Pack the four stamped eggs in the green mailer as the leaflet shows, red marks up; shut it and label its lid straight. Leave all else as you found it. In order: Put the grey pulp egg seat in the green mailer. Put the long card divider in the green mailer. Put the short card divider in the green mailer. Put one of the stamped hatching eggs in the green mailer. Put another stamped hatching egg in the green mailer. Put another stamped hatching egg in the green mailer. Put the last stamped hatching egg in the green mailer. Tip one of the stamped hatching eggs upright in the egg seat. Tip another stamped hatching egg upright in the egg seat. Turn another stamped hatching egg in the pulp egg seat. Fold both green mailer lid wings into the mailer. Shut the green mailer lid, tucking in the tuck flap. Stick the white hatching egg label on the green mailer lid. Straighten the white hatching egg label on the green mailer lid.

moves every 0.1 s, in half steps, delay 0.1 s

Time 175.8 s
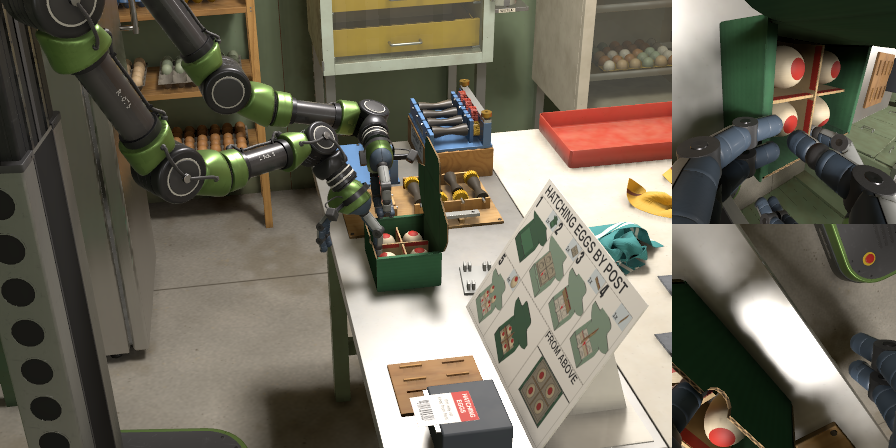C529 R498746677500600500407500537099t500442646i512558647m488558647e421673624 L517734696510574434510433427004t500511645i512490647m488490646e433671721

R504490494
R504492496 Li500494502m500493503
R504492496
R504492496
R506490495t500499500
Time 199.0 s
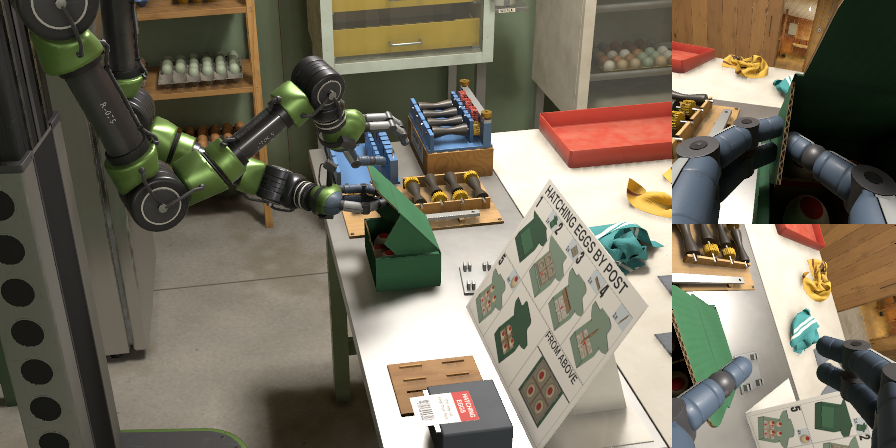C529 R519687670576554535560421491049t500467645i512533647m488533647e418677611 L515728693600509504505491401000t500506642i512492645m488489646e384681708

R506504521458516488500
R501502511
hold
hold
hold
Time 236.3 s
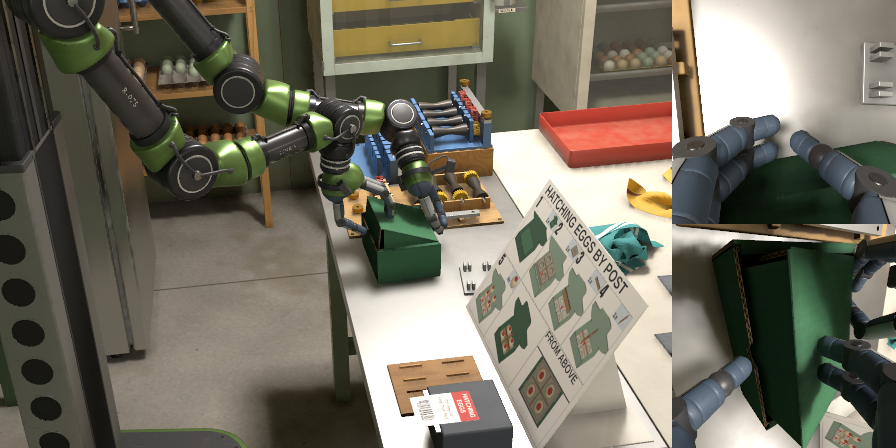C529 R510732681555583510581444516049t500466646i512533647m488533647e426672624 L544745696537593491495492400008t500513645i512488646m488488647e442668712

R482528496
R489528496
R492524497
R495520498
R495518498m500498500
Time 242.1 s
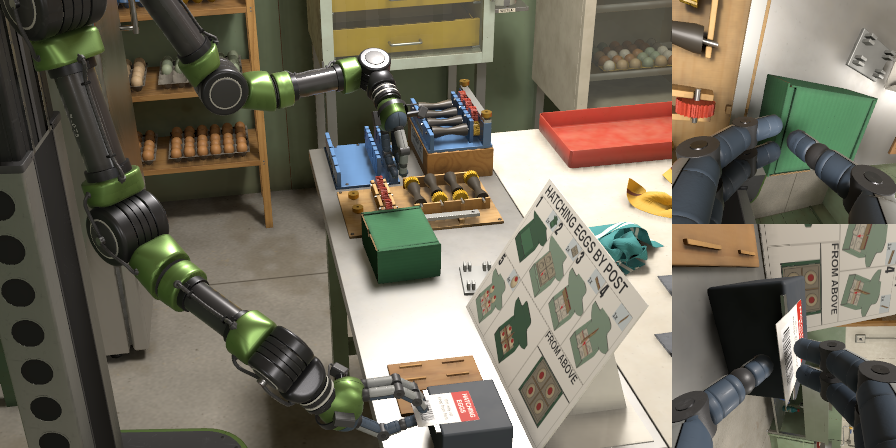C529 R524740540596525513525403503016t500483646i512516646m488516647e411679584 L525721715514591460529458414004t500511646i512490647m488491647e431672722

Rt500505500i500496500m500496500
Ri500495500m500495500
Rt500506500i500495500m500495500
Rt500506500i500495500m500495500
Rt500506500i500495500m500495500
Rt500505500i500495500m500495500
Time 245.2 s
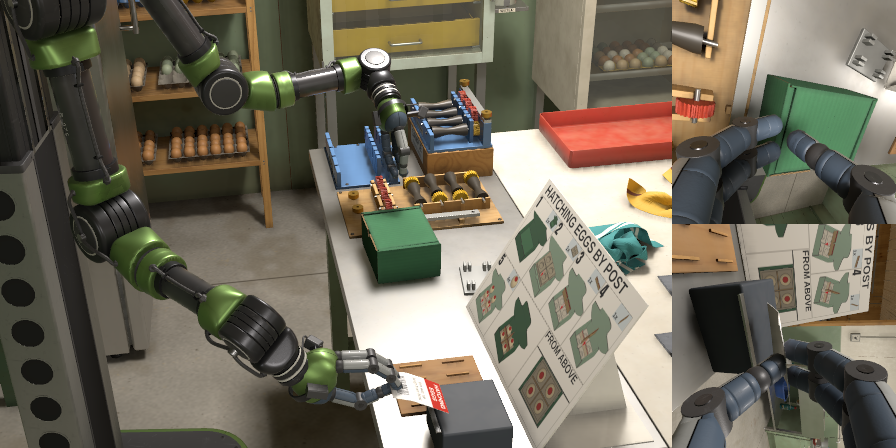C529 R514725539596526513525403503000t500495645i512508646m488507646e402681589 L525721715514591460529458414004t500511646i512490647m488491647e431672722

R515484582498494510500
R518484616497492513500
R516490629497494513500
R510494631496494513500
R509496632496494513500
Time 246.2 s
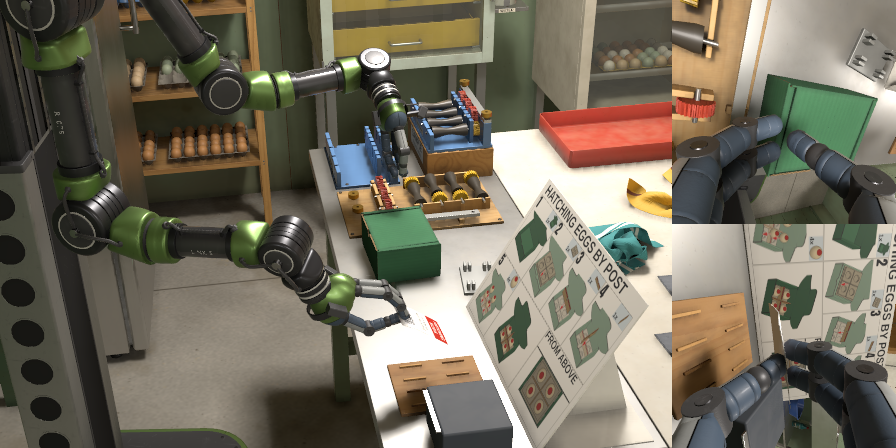C529 R519722584590541517540409510000t500495645i512508646m488507646e392682598 L525721715514591460529458414004t500511646i512490647m488491647e431672722

R499484631499500503500
R501484630499500503500t500508496i500491496m500491496
R503484631
R503486631501500502500
R503490631
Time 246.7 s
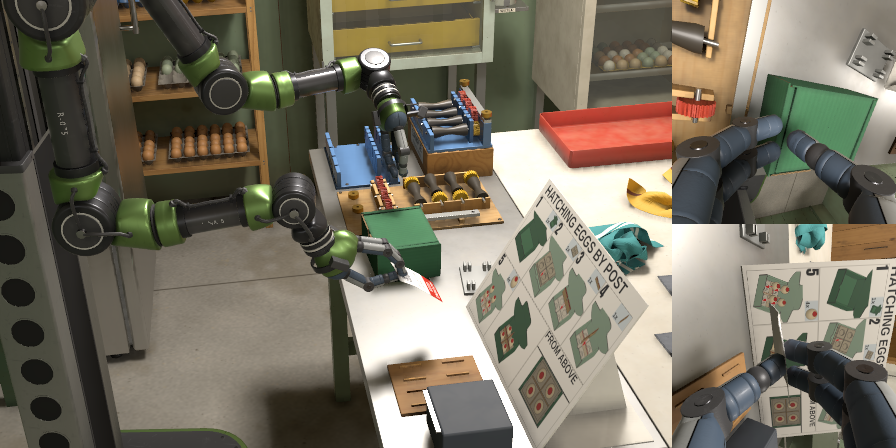C529 R519719612588544516542410511000t500494645i512507646m488507646e391682597 L525721715514591460529458414004t500511646i512490647m488491647e431672722

R506492631504502503500
R506494631
R506496631504500503500
R503498631502500504500
R499498631503500505500
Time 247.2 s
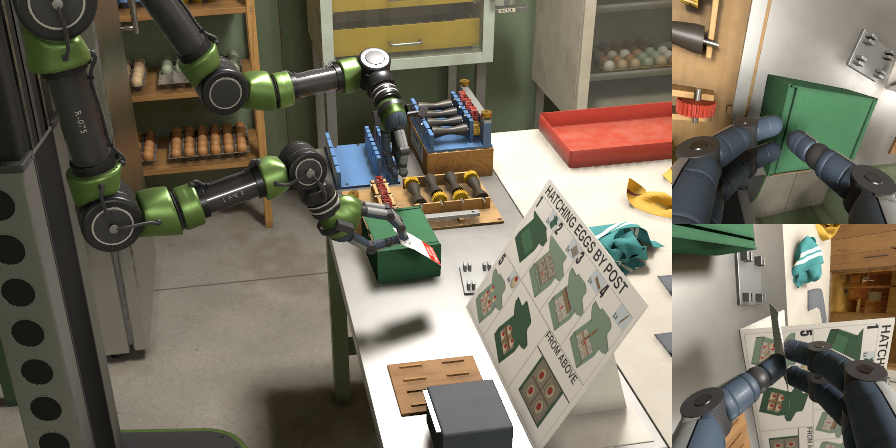C529 R521718641588545515544411510000t500494645i512507646m488507646e400681600 L525721715514591460529458414004t500511646i512490647m488491647e431672722

R497498631503500505500
R492500630501500506500
R488502627
R484508618500498504500
R483516603
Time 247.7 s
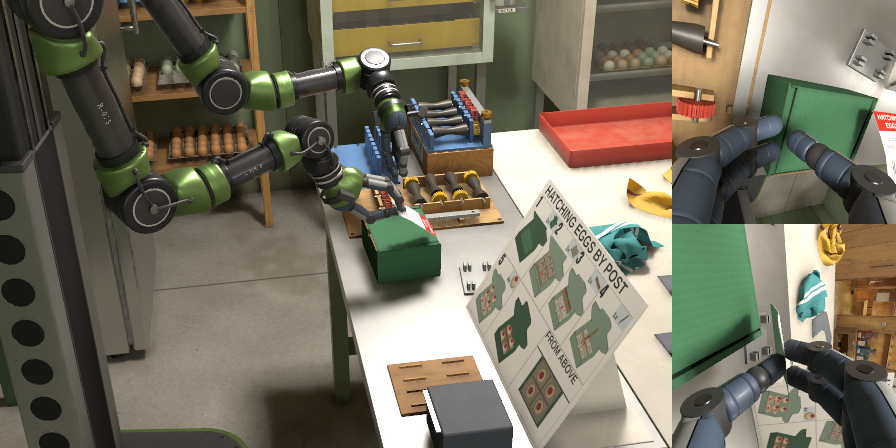C529 R521718670586548515547412509000t500494645i512507646m488507646e411679611 L525721715514591460529458414004t500511646i512490647m488491647e431672722

R487526567
R491532531501500502500 L498500496
R491534505 L501506484
R489530496 L505514470
R487526496 L507518461
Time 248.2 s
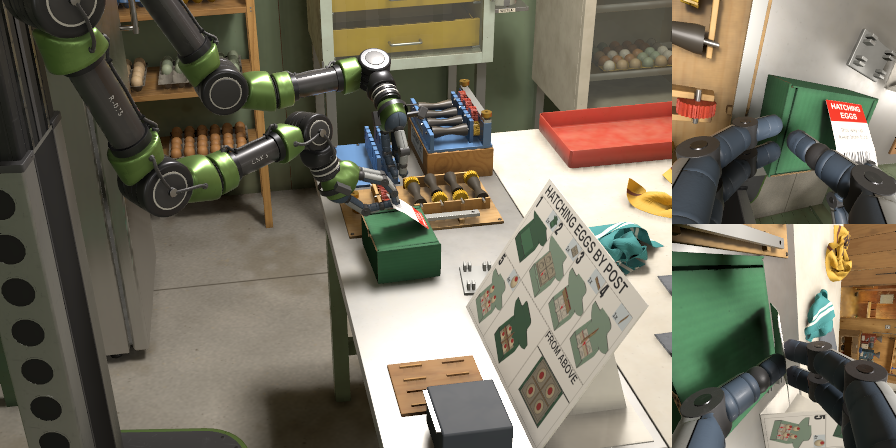C529 R518724684586549515549413509000t500494645i512507646m488507646e415677618 L525721715514591460529458414004t500511646i512490647m488491647e431672722

R487524496 L508520458
R485522496 L508522458500502500500
R485522496 L508522458
R487520496 L510520457
R488518495 L508520458
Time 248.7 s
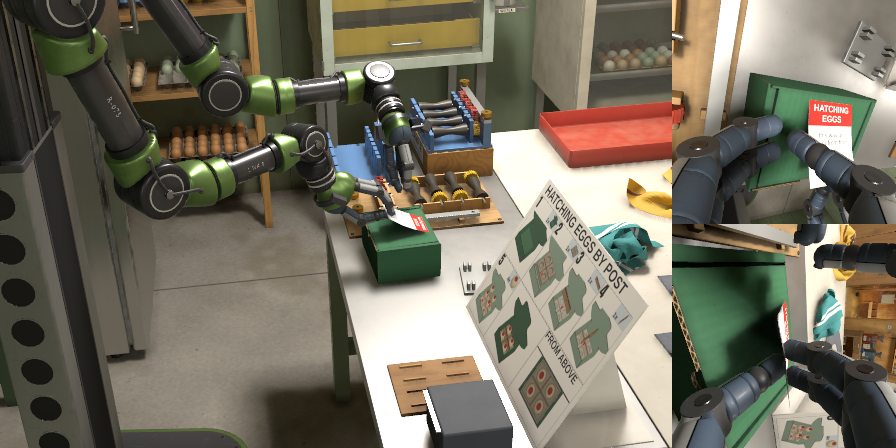C529 R516729683586550515549413509000t500494645i512507646m488507646e414677617 L527726706514591460529458414004t500511646i512490647m488491647e432672720

R491512496 L505514470
L501506484
hold
hold
hold
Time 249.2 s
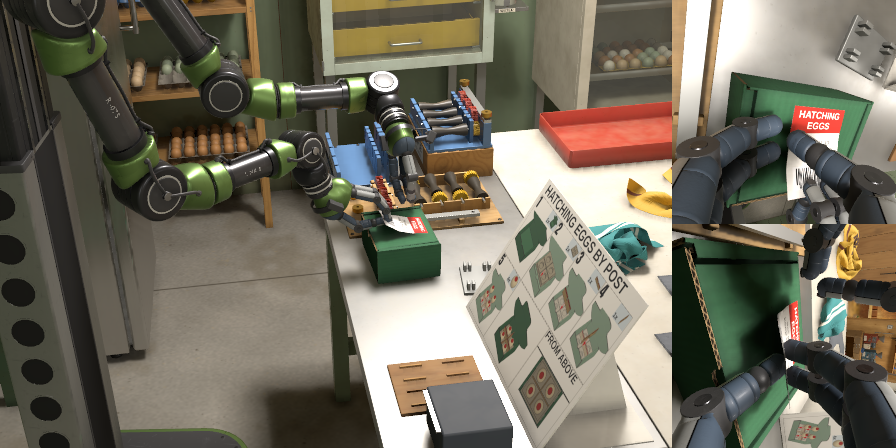C529 R514732683586550515549413509000t500494645i512507646m488507646e413677617 L529729701514591460529458414004t500511646i512490647m488491647e433672718

hold
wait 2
R498496496
hold
R498498496
hold
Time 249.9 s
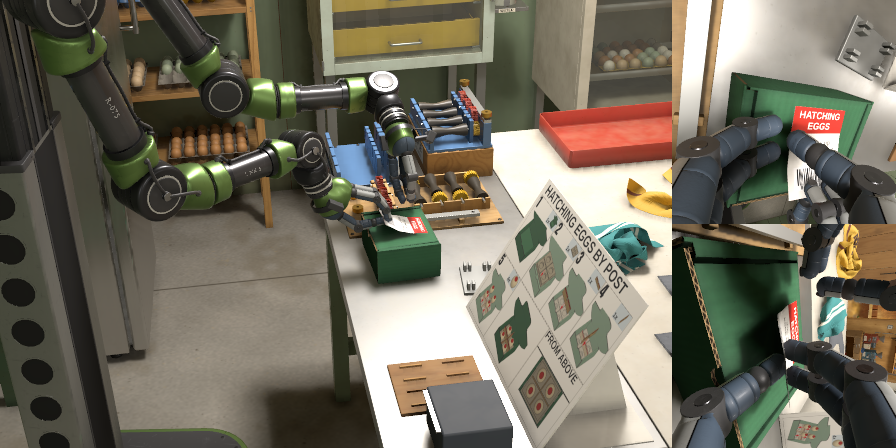C529 R514732683586550515549413509000t500494645i512507646m488507646e413678617 L529729701514591460529458414004t500511646i512490647m488491647e433672718

hold
R499498498 L508502462
Rt500506497i500493497m500494497 L518508428
Rt500502499i500498499m500498499 L521514409
R502496499t500499500i500501500m500501500 L517518415
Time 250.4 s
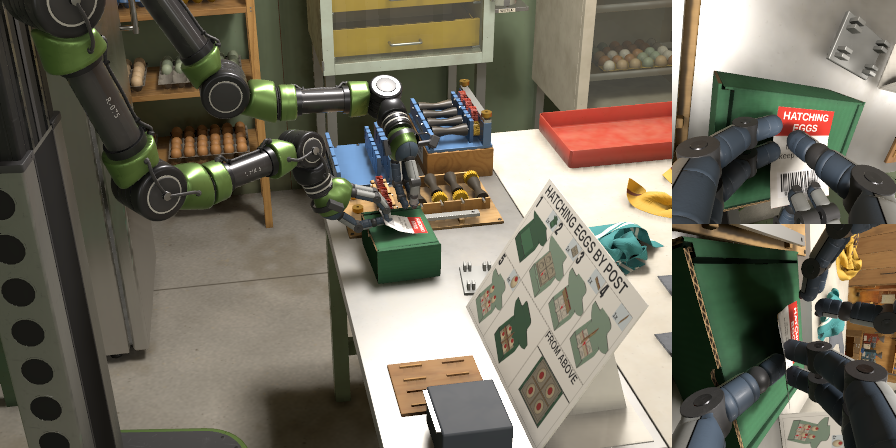C529 R514732683586550515549413509000t500494645i512507646m488507646e413678617 L531730694514591460529458414004t500511646i512490647m488491647e434672716

Rt500498500i500502500m500502500 L511518438
R503494501t500499500i500501500m500501500 L505518462
R502494499t500499500i500502500m500502500 L501516484
R503494501t500496500i500504500m500504500 L497516495
R502494499t500484500i500513500m500513500 L497514499
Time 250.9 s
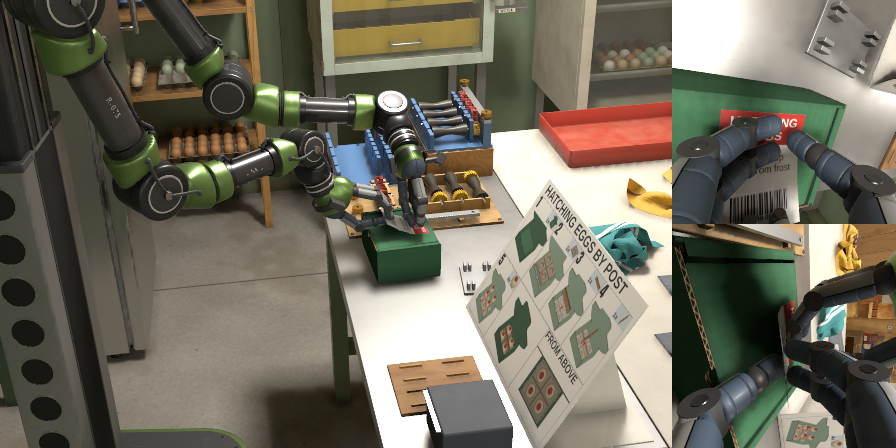C529 R515731683586550515549413509000t500492645i512509646m488509646e414677617 L533734684514591460529458414003t500511646i512490647m488491647e436671712

R502494499t500491500i500503500m500503500 L497514499
R504494498t500485499i500508500m500508500
Rt500487499i500506500m500507500 L498510496i500497501m500497501
Li500496502
Li500495502m500495502
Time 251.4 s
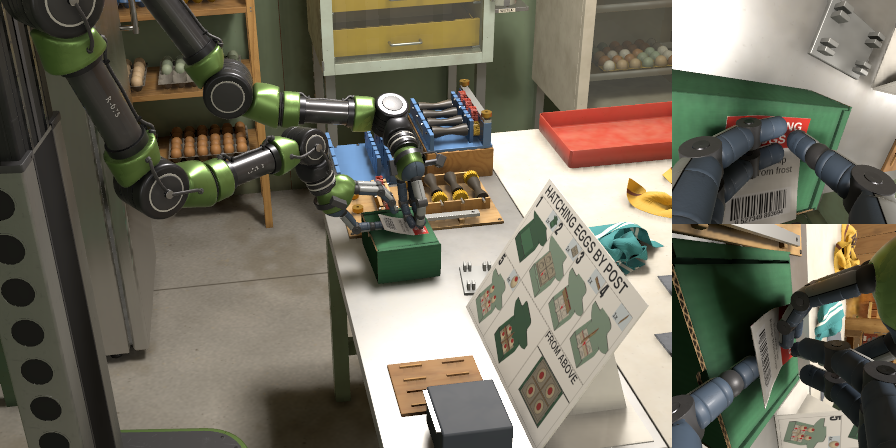C529 R516730683586549515549413509031t500472645i512520646m488521646e414677617 L533735684514591460529458414000t500511646i512494645m488494645e437671713

R499498498t500498500i500502500 Li500494503m500494503
Rt500500501 Li500493503m500493503
Rt500501501 Li500492504
Rt500503501 Li500492504m500492503
Rt500504500 Li500491504m500492503
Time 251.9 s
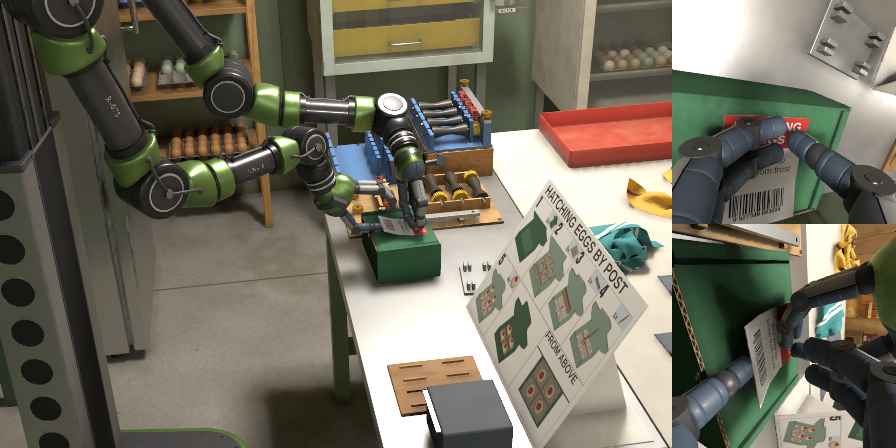C529 R516730683586549515549413509036t500470645i512523646m488523646e414677617 L533735684514591460529458414001t500511646i512493645m488493645e437671713

Rt500504500 Li500491504m500491503
R496500497t500503500 Li500490504m500491504
R492500497t500503500 Lm500491504
R487500496 Li500489504m500490504
R482498496t500502500
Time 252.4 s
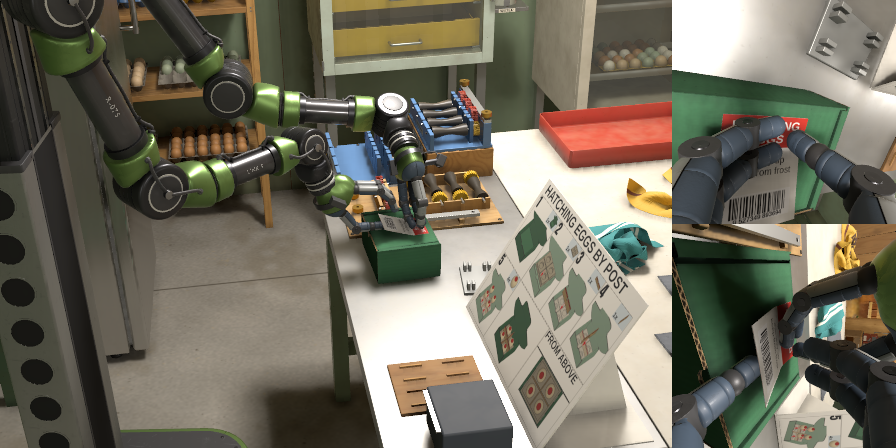C529 R516730683586549515549413509031t500475646i512523646m488523646e414677617 L533735684514591460529458414002t500511646i512492646m488492646e437671713

R479498495t500502500 Li500489505m500490504
R475498495 Li500488505m500489504
R472498494t500502499
R470498493t500502498 Li500487505
R465496493 Lm500489504
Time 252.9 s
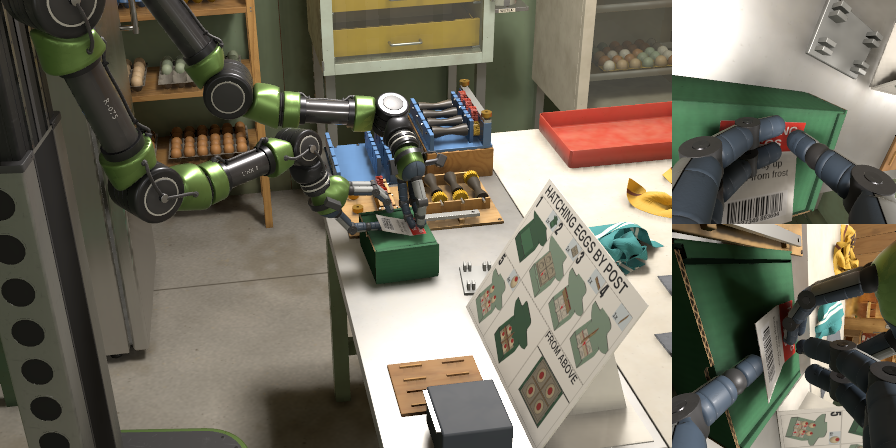C529 R513730682586549515548413509030t500476647i512523646m488523646e412678616 L533735684514591460529458414002t500511646i512492646m488491646e437671713

R460492491t500502498
R453482470 Li500487504m500488504
R452472437 Li500486504
R457468405 L497502499
R466468389t500499500 L495490498
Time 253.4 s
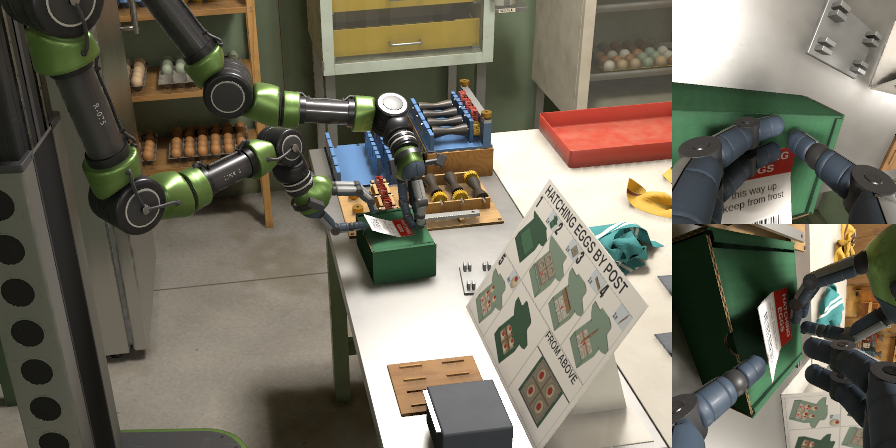C529 R504727676586550515549413509028t500478645i512523646m488523646e405680610 L533735684514590460528457414003t500511646i512491646m488491646e437670713

R479472383t500498501 L478484496i500486504
R487478381 L453484492i500489503
R493480380 L435492490i500494501m500496501
R496480381 L428498487i500499500m500502499
R496484408 L443506489i500505499m500508497
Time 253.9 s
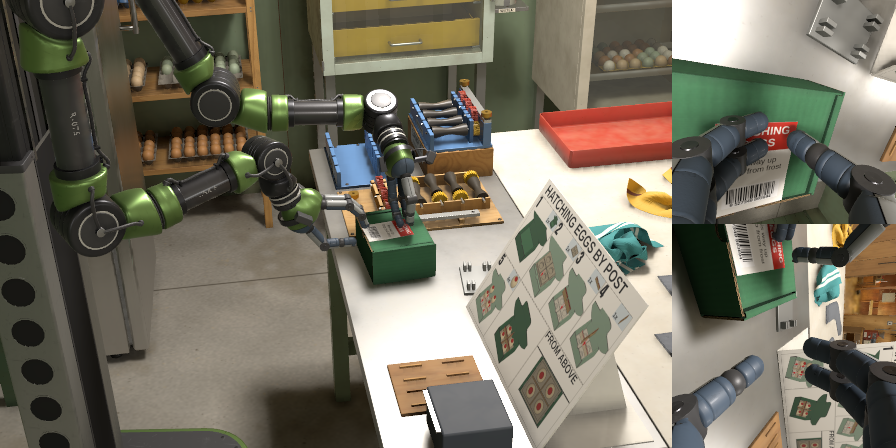C529 R501722650585550516549413509030t500476645i512523646m488523646e391682596 L526732683514591460529458414014t500511646i512479650m488480650e429674712

R498492447 L464514491i500507498m500509497
L485518496i500508498
L496520500i500507498
L497516499i500505499
Li500502499
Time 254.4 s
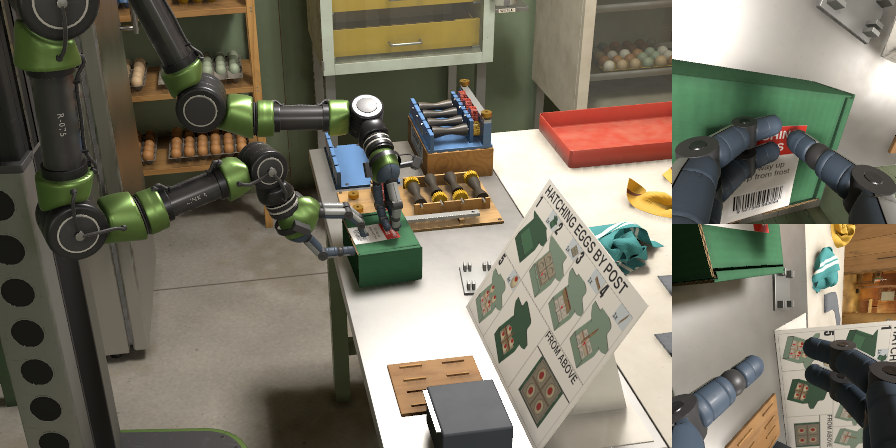C529 R500721641585550515549413509030t500476646i512523646m488523646e385681593 L520735682514591460529458414003t500511646i512491646m488491646e422677711

L496508497
Li500498501
Lm500496502
Li500497502m500495502
Li500496502m500495503
Li500495502m500494503
L498496496
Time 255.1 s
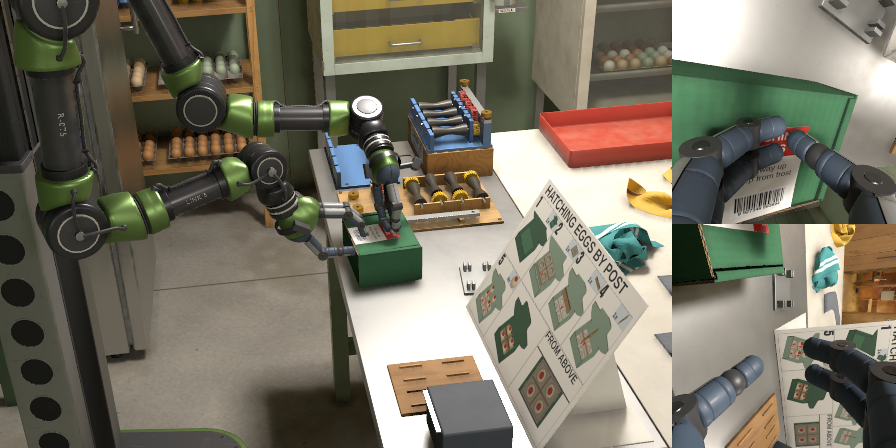C529 R500721641586549515549413509030t500476646i512523646m488523646e385681593 L520735682514591460528458414001t500511646i512493645m488493645e423677711

L497484499i500494502m500493503
L495460512i500495502
L493432530i500498501m500495502
L490426556i500501500m500501499
L488436578i500502499m500503498
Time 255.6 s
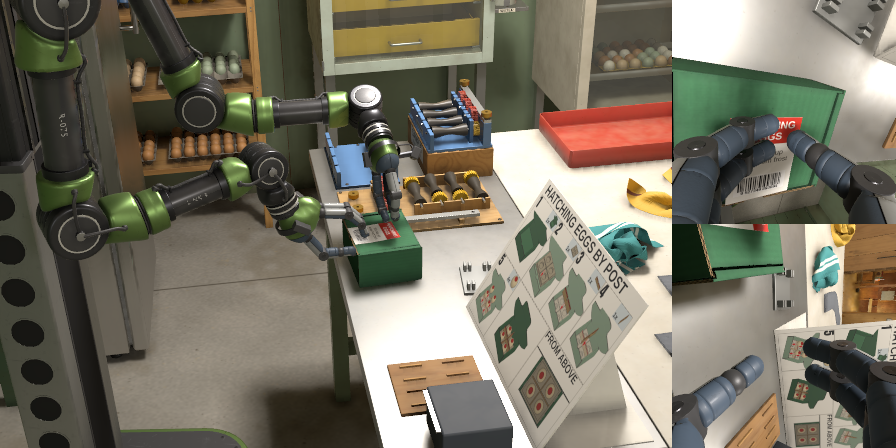C529 R501721641586550515549413509030t500476646i512523646m488523646e385681593 L520728684514591460529458414007t500511646i512488648m488486648e421677711

L487452594i500502499
L490462599m500502499
L489464602
L489466602
L490474577
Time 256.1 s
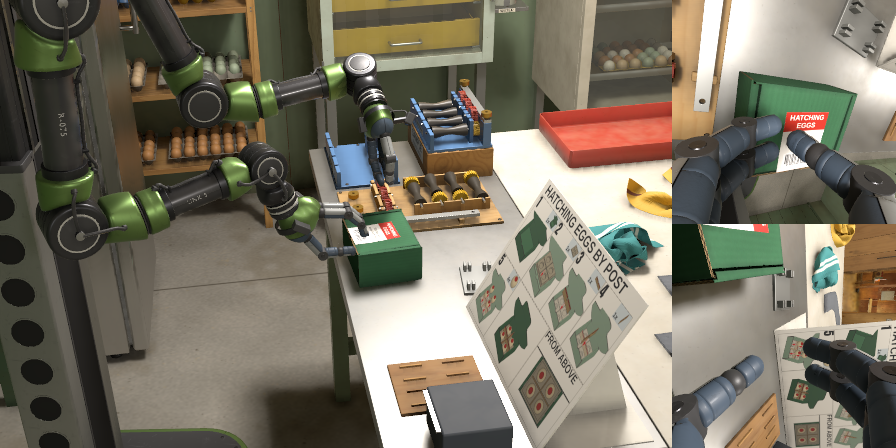C529 R500721641586550515549413509030t500476646i512523646m488523646e385681593 L518718705514590460529457414004t500511646i512489647m488489646e422677716

L493484544
hold
L498498501
hold
hold
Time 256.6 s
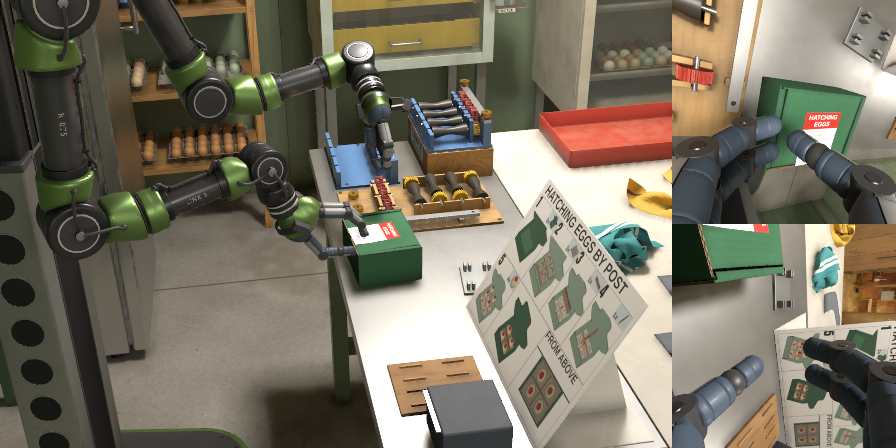C529 R500721641586550515549413509030t500476646i512523646m488523646e385681593 L517716713514591460529458414004t500511646i512489647m488490646e423676720

hold
L493510463
L486522429
L481532400500498500500
L482532393
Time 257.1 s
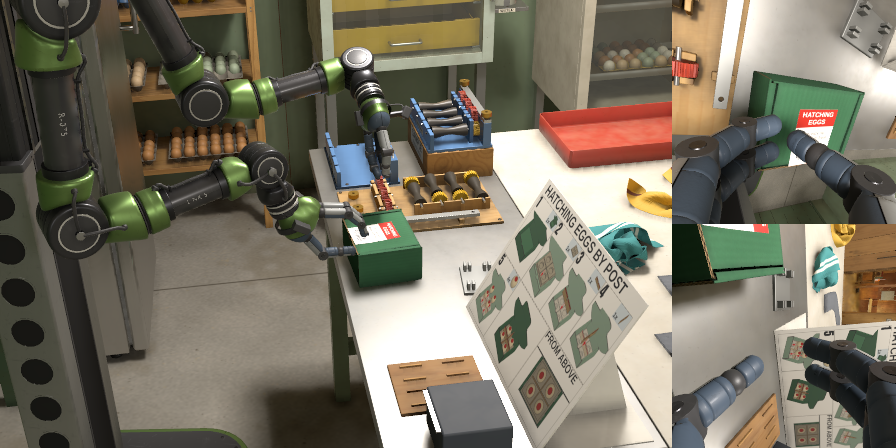C529 R500721641586550515549413509030t500476646i512523646m488523646e385681593 L516718706514591460529458414004t500511646i512489647m488490646e421677718

L481534391
L481534395
L481538404500498500500
L484540420
L488544445
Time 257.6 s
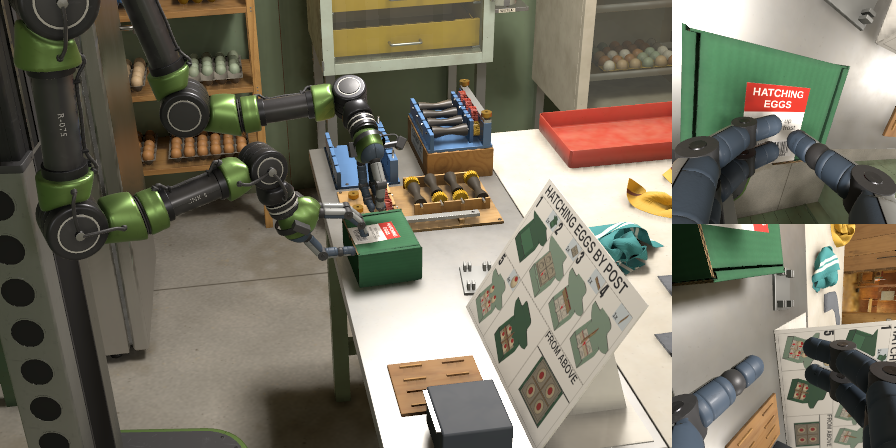C529 R500721641586550515549413509030t500476646i512523646m488523646e385681593 L512726683514591461530458414004t500511646i512490647m488490646e414679711

L494544471
L497538490
L497530499
L498522501
L498516501
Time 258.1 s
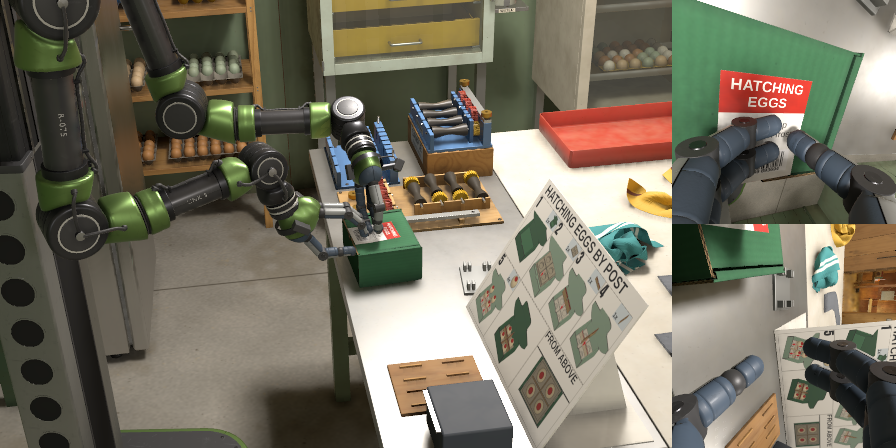C529 R500721641586550515549413509030t500476646i512523646m488523646e385681593 L511735678514591460530458414004t500511646i512490647m488490646e412680709

L497510499
L497506499m500499501
L496494497i500497502
L494484496
L481480494i500496502m500497502
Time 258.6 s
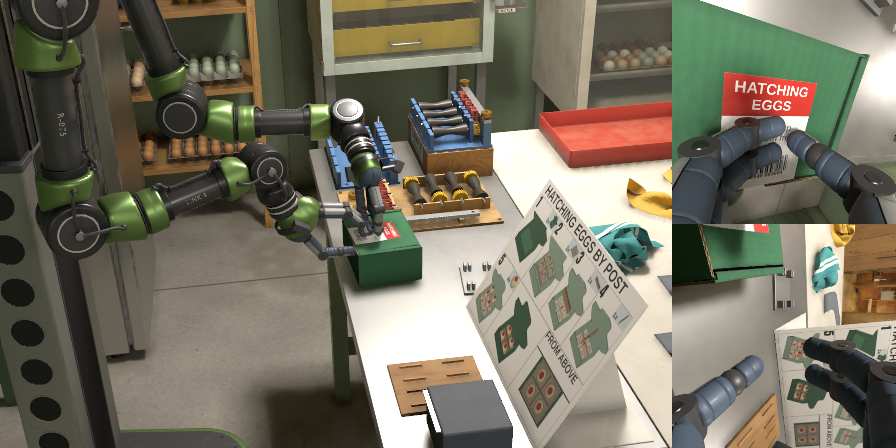C529 R500721641586550515549413509030t500476646i512523646m488523646e385681593 L511735678514591461530458414003t500511646i512492646m488491646e412680709

L467480492i500498501m500499501
L455490491i500500499
L455500491i500501499m500501499
L468512494
L482516496
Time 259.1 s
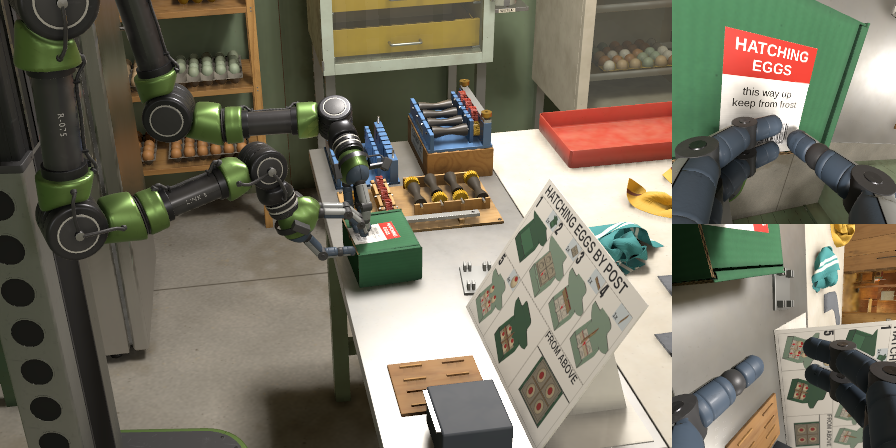C529 R500720641586549515549413509030t500476646i512523646m488523646e385681593 L504733677514591461530458414004t500511646i512490646m488490647e406681709

L495518498
L497516499
hold
L498508501m500498501
L504506500i500498502m500496502
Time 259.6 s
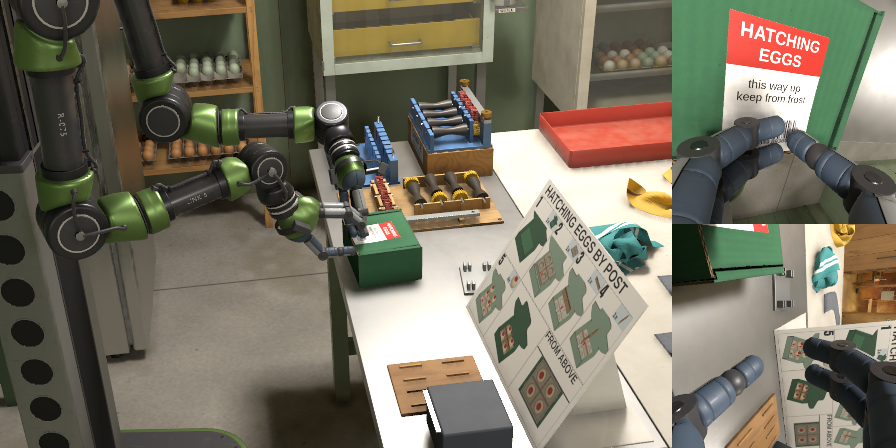C529 R500721641586549515549413509030t500476646i512523646m488523646e385681593 L503736677514591460530458414001t500511646i512492645m488493645e404681709

L512504501i500497502
L521504503i500496502m500494503
L528504506i500495502
L529504508i500494502m500493503
L528504506i500494503
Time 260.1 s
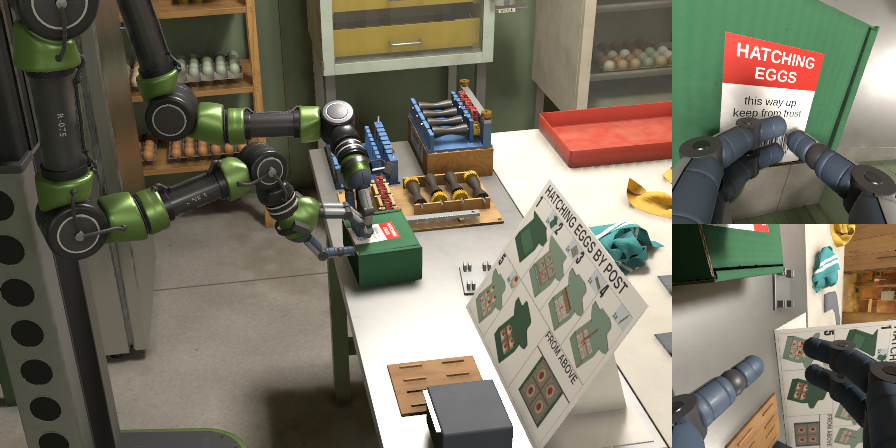C529 R500721641586550515549413509030t500476646i512523646m488523646e385681593 L506736677514591460530458414001t500511646i512493645m488493645e407681709

L523504506i500493503m500492503
L520504503
L513504503i500492503m500492503
Li500492503
Li500491503m500492503
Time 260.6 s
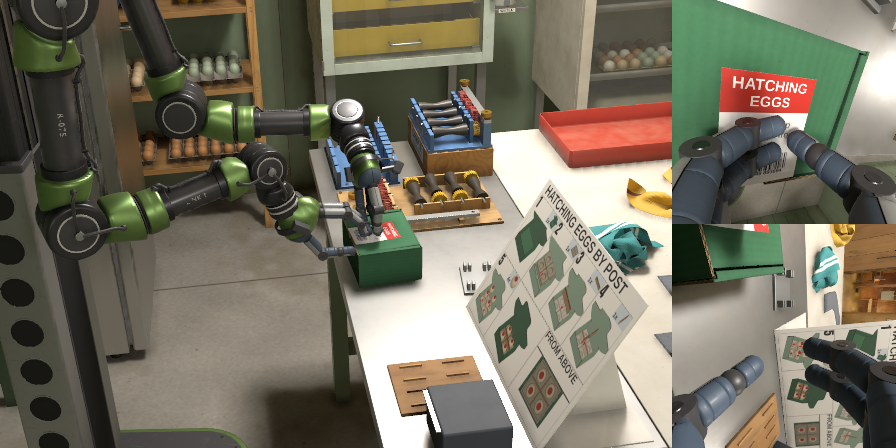C529 R500721641586549515549413509030t500476646i512523646m488523646e385681593 L511735678514591460530458414002t500511646i512492646m488491646e412680709

hold
Lm500492503
Li500491503
hold
L501504502i500490503m500492503
L501494502500498500500i500490504
L494484501
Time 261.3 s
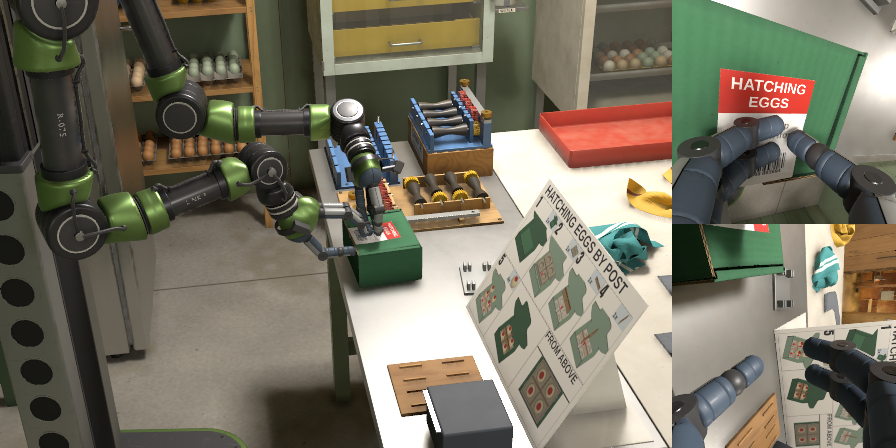C529 R500721641586549515549413509030t500476646i512523646m488523646e385681593 L511735678514591460530458414003t500511646i512491646m488490647e413680709

L467486501i500491503m500493503
L435494499m500498501
L403504491i500501499m500504498
L390512482i500504498m500506497
L412526482i500505498m500506498
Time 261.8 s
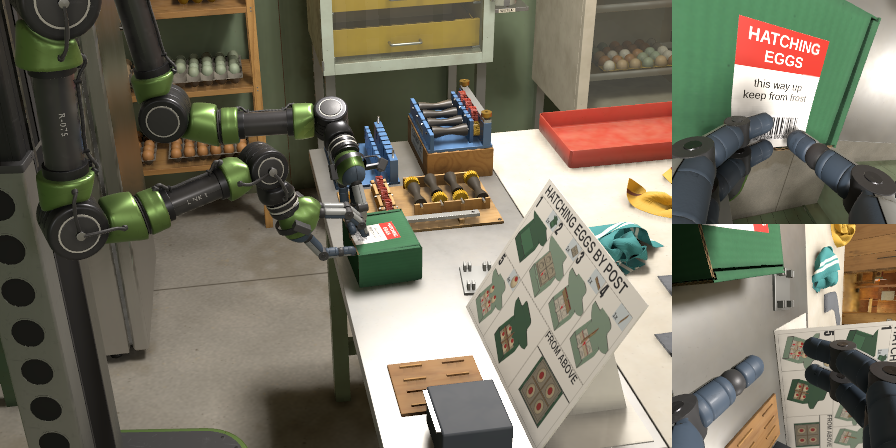C529 R500721641586550515549413509030t500476646i512523646m488523646e385681593 L500734678515591461531458415009t500511646i512484649m488486648e403681709

L449540488i500504499m500503499
L485546496
L500544500
L511530504
L515516504i500501500
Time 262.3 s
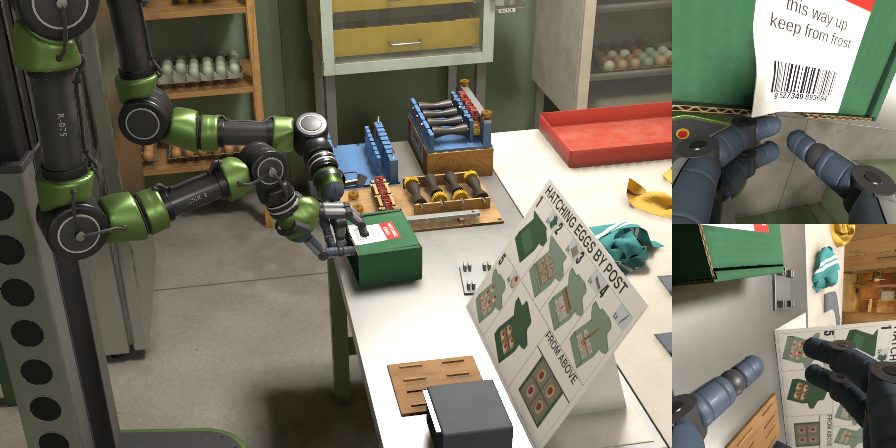C529 R501721641586550515549413509030t500476646i512523646m488523646e385681593 L492742676514591460531458415004t500511646i512489647m488490647e393682708

L521504505
L523498506
L529498508
L533498508
L535498507i500501499
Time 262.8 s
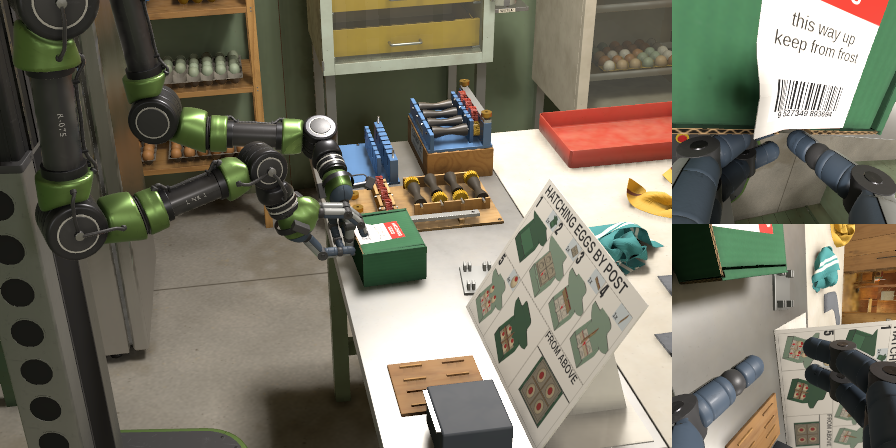C529 R500721641586549515549413509030t500476646i512523646m488523646e385681593 L497743677514591460531458415004t500511646i512489647m488490647e399681708

L530498507
L522498504
L513498503
hold
hold
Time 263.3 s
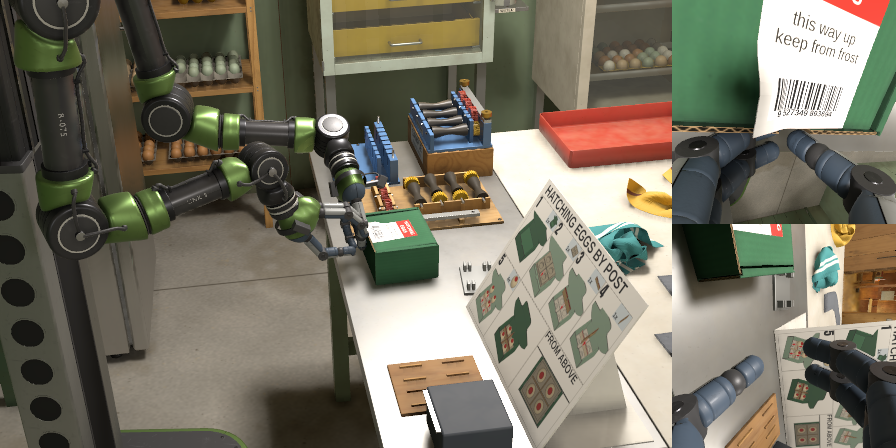C529 R500721641586550515549413509030t500476646i512523646m488523646e385681593 L502743678514591460531458415004t500511646i512490647m488490647e405681709

hold
L490496498
L482488496i500502500
L478464496
L479438497i500501500
L479416515i500499500
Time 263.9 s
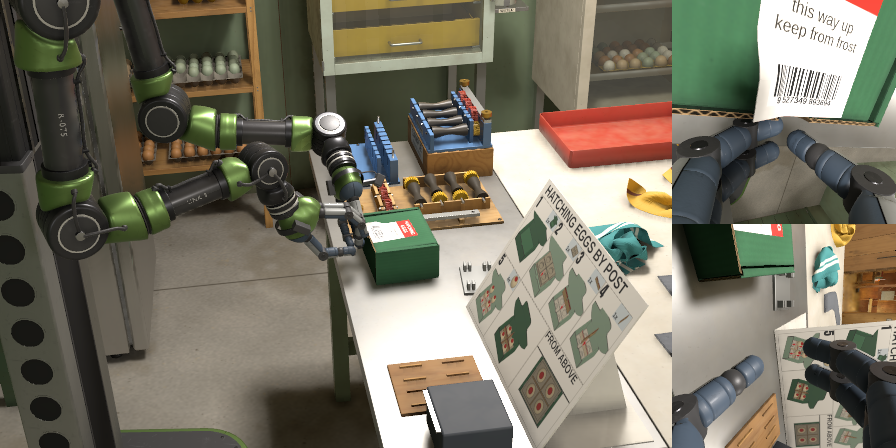C529 R500721641586550515549413509030t500476646i512523646m488523646e385681593 L501741678514591460531458415004t500511646i512491647m488490647e402681709

L476406537
L473406561
L468412579
L470426587
L470444582500500500500
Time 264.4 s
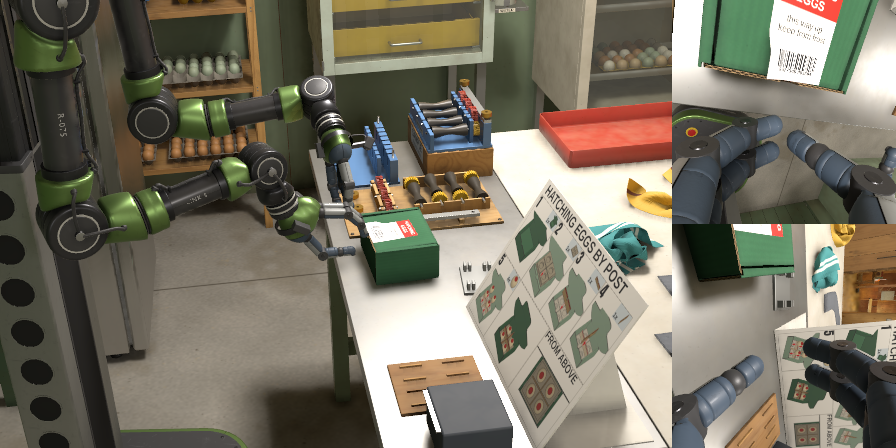C529 R500721641586550515549413509030t500476646i512523646m488523646e385681593 L496722686515591460531458415004t500511646i512490647m488490647e397682709

L480468557
hold
hold
hold
hold
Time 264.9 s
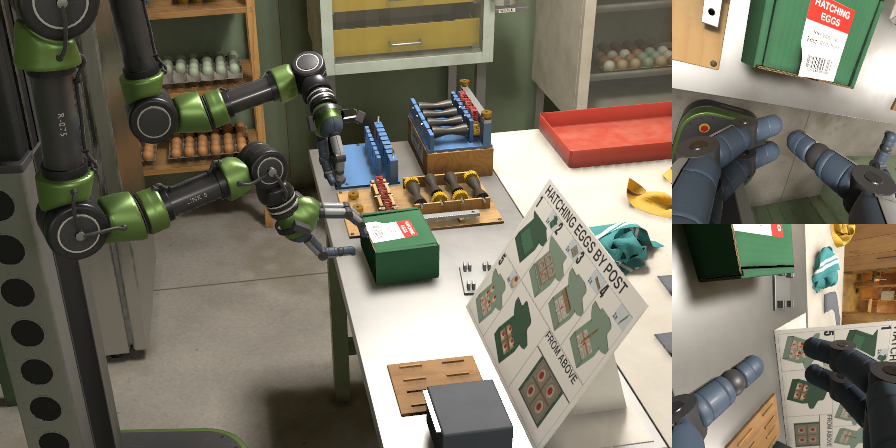C529 R500721641586550515549413509030t500476646i512523646m488523646e385681593 L492715698515591460531458415004t500511646i512490647m488490647e396682709

L536510482
L574522465
L604530449500502500500
L610532447
L600532449500502500500
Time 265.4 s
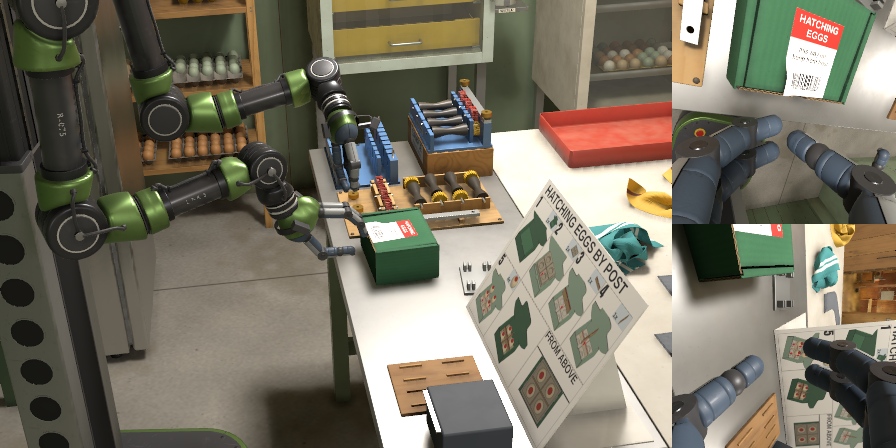C529 R500721641586549515549413509030t500476646i512523646m488523646e385681593 L502718693514591460531458415004t500511646i512490647m488490647e405681711

L585534455
L563534461
L545534468
L523524479
hold
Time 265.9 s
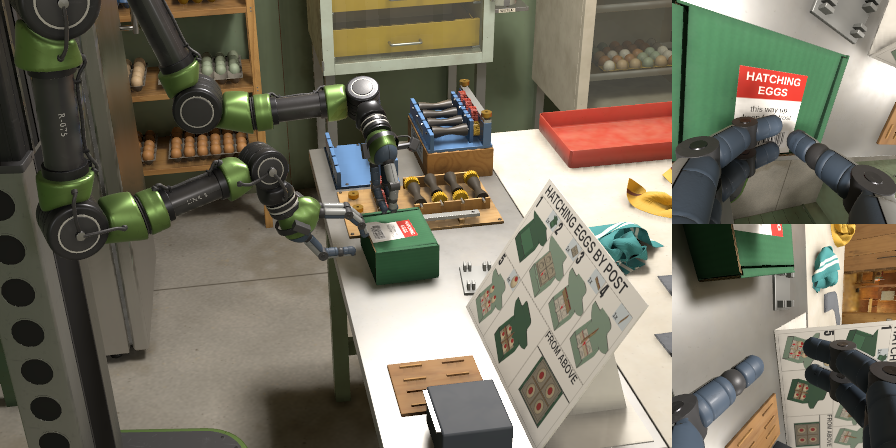C529 R500721641586550515549413509030t500476646i512523646m488523646e385681593 L520726683513591460530458414004t500511646i512490647m488490647e421677711

hold
hold
L497498499
L500500500
L507514501
L516528501501502497500
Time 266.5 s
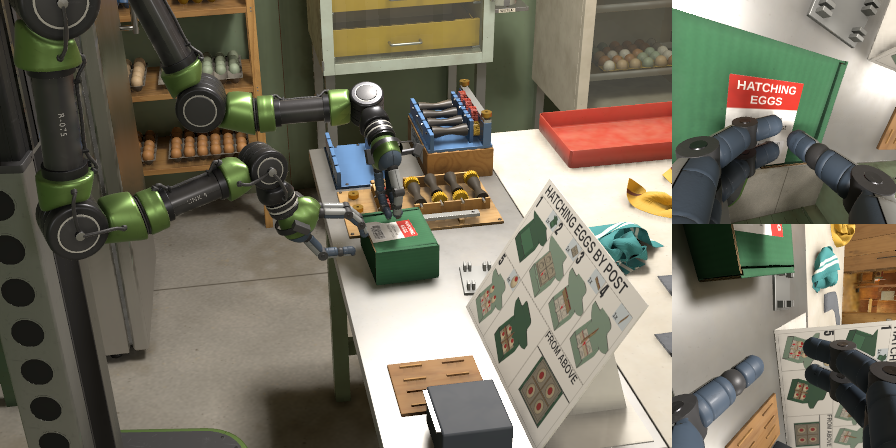C529 R500721641586550515549413509030t500476646i512523646m488523646e385681593 L521728682514591460530458415004t500511646i512490647m488490647e422677711

L517534503
L513530503
L505524502500500500500
L499518503
L496510511
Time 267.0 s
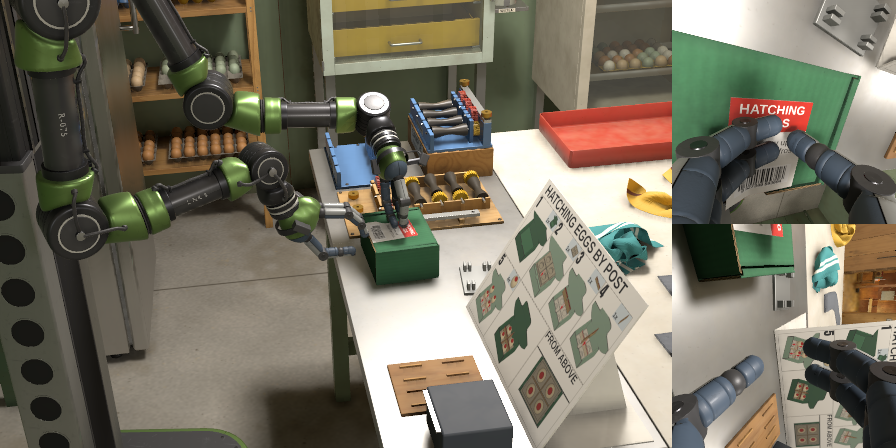C529 R501721641586550515549413509030t500476646i512523646m488523646e385681593 L524734683514591460529458414004t500511646i512490647m488490647e426675711

L492506520
L488504524
L481504525i500497502
L475502517i500496502m500497501
L468502507i500495502m500496502
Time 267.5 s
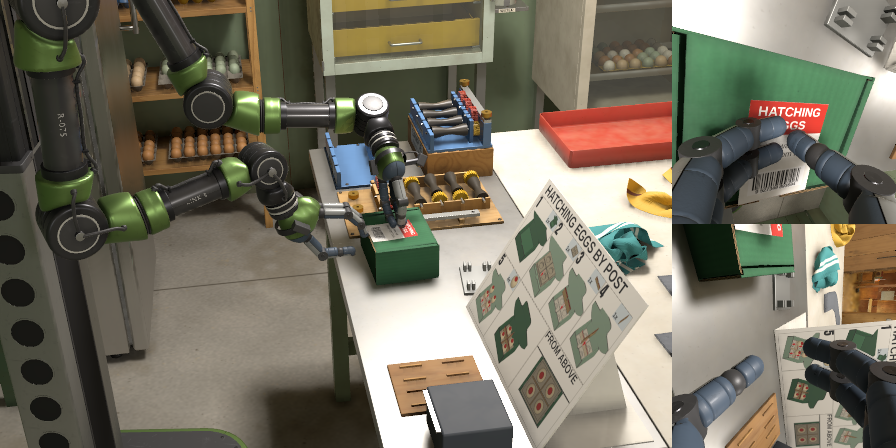C529 R500721641586550515549413509030t500476646i512523646m488523646e385681593 L523735686514591460529458414001t500511646i512493645m488493645e426676712

L464502500i500494502
L464502496i500493502m500495502
L463502494
L465502493i500494503m500495502
L467504492
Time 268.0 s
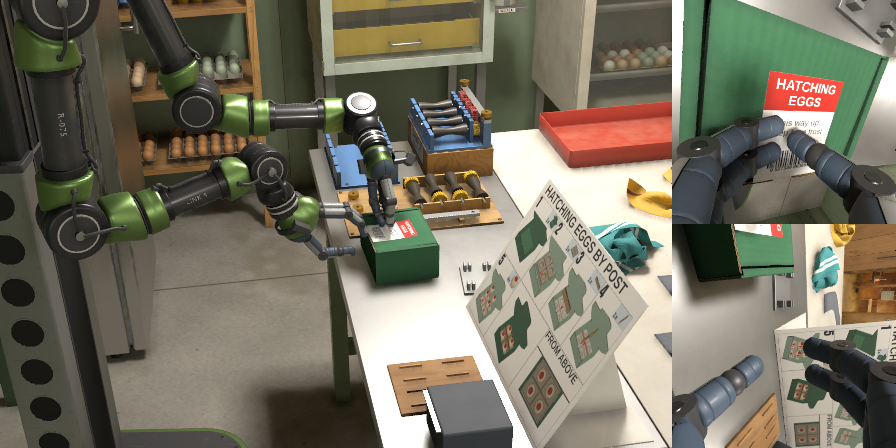C529 R500721641586549515549413509030t500476646i512523646m488523646e385681593 L517735687515591460529458414003t500511646i512491646m488491646e419678712

L470504490i500495502
L478504482i500495502
L487504475m500495502
L497504468
L501506462m500495502
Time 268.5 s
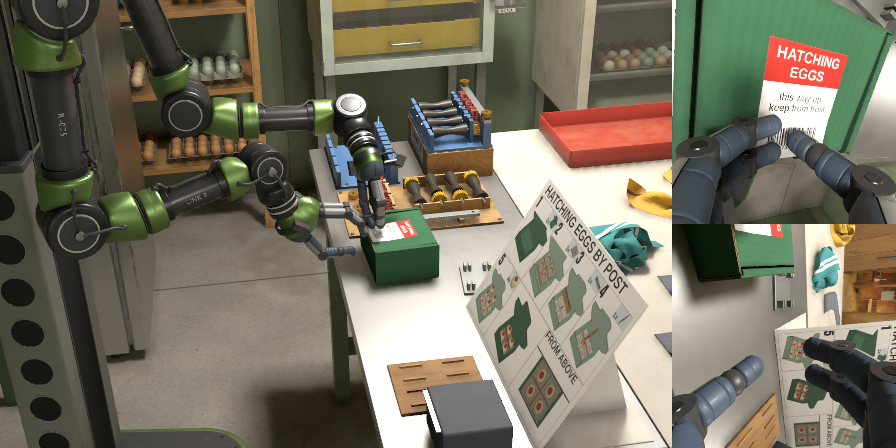C529 R500721641586549515549413509030t500476646i512523646m488523646e385681593 L512735685515591460529458414004t500511646i512489647m488491646e414679711

L504506460m500495502
L505506457i500497501
L505506457
L507506461
L515504472
